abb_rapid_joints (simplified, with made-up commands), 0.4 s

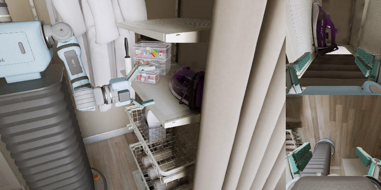R joints 70 0 45 0 -115 0, 553 -212 26, 0 0 -100, 0 -100 0, 120. L joints 30 7 88 -83 -91 -26, 428 484 107, -2 100 0, -4 0 100, 120. Torso joints 488. Camera 924 269 348, -84 30 -46, 36 93 -5
T_ROB_R: MoveAbsJ [69.8,0.0,45.1,0.0,-115.0,0.0], v10, fine, tool0;
T_ROB_R: g_MoveTo 120.0;
T_ROB_L: MoveAbsJ [30.0,7.3,88.2,-83.3,-90.9,-26.0], v10, fine, tool0;
T_ROB_L: g_MoveTo 120.0;
Set_torso [487.8];

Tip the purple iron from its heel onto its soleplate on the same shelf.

Stop;
